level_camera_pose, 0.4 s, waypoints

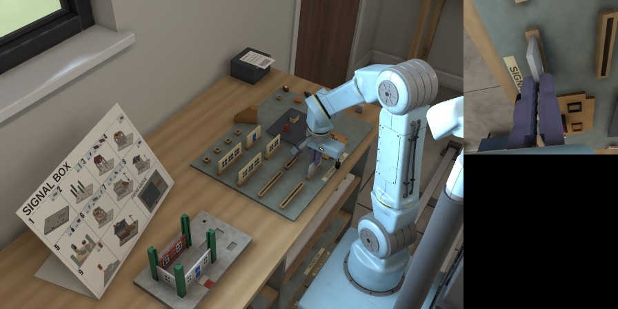R 241 992 1053, 0 100 0, -80 0 60, 4. Base. Camera 1062, 0 68 73, 100 0 0
R560748513500600500420500560004 B500500500

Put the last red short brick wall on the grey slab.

R559741512500600500419500558000
